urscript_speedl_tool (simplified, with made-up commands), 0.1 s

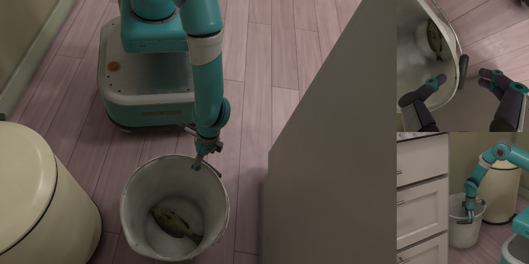R 68 749 360, 2 100 -4, 49 3 87, 51, tips 0 -34 113, 10 31 112, -10 31 112. Camera 1027, 6 86 51, 100 -7 0

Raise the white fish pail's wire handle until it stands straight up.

speedl(in_tool([0.015, -0.021, 0.108, 0.00, 0.00, 0.00]), a=5)
rq_move(160)
set_thumb([0.000, 0.009, 0.003])
set_index([0.000, 0.000, 0.000])
set_middle([0.000, 0.000, 0.000])
